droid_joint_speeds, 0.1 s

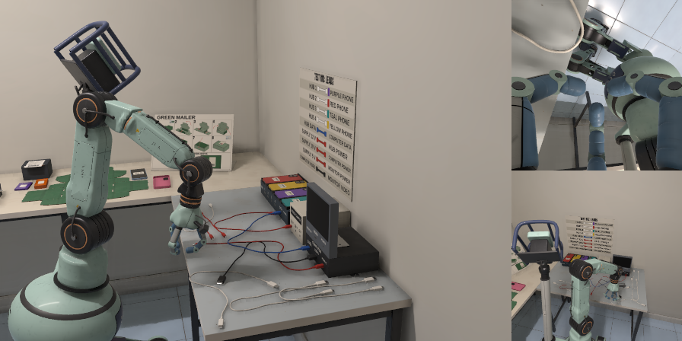R joints 31 -9 121 1 69 154, 241 -157 81, -24 3 -97, -97 9 24, 26, tips 0 -22 132, 18 11 132, -18 10 133. Torso joints 74. Base. Camera 171 -1407 710, 22 93 -30, 97 -24 -2

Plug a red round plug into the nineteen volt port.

[-0.03, 0.01, -0.01, -0.01, 0.00, 0.03, 0.81, 0.000, 0.000, 0.000, 0.000, 0.000, 0.000, 0.000, 0.000, 0.000, 0.000, 0.020, 0.042, 0.00]
